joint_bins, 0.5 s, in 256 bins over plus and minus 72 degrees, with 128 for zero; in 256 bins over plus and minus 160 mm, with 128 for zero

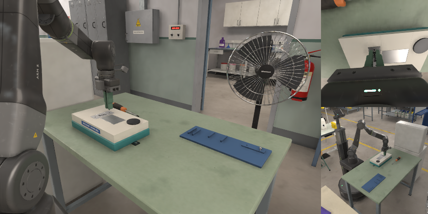R joints -39 29 84 0 68 -142, 473 248 91, -1 0 -100, 1 -100 0, 8. Torso joints 319. Base. Camera 20 -451 371, 70 63 -33, 67 -74 1

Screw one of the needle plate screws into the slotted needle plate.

128 129 130 127 125 129 0 128 128 128 128
